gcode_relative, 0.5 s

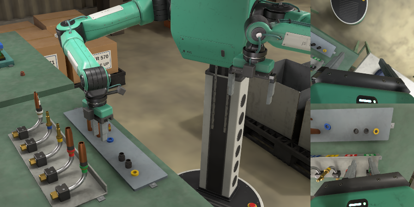R 636 -154 161, 0 0 -100, 28 96 0, 38. L 426 282 331, 0 0 -100, 0 100 0, 110. Base. Camera 1501 606 884, -75 -47 -47, -52 85 -1

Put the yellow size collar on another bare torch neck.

T1 G91 G1 X-36.9 Y72.9 Z-65.6 A-0.1 B-0.3 C18.6 S37.9
T2 G91 G1 X-0.1 Y0.5 Z-0.1
